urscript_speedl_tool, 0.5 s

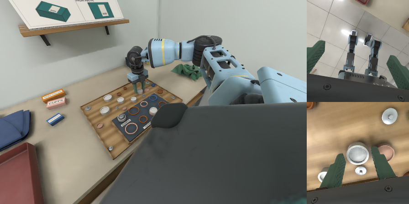R -86 401 509, -1 100 -1, 74 1 68, 46. L -240 116 -82, 0 100 0, 51 0 86, 110. Base. Head -60 45. Camera 436, 0 71 70, 100 0 0

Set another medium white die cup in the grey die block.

speedl(in_tool([0.000, 0.000, 0.006, 0.00, 0.00, 0.00]), a=5) # right
rq_move(175) # right
speedl(in_tool([0.000, 0.000, 0.000, 0.00, 0.00, 0.00]), a=5) # left
rq_move(0) # left
set_base([0.000, 0.000, 0.000])
set_head([0.00, 0.00])
